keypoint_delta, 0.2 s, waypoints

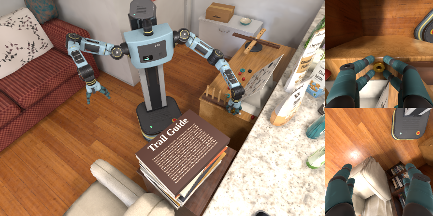R -485 981 917, 0 100 0, 96 0 29, 112, tips 19 -66 131, 19 66 131, -19 66 131, -19 -66 131. L 422 1271 985, 5 100 5, -78 0 63, 18, tips 19 17 131, 19 -17 131, -19 -17 131, -19 17 131. Base. Camera 1972, -6 77 63, 100 8 0

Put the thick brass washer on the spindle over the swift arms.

R500500500500499500500500500 L502488502499501500499501500t500501500i500500500m500500500r500500500 B500500500
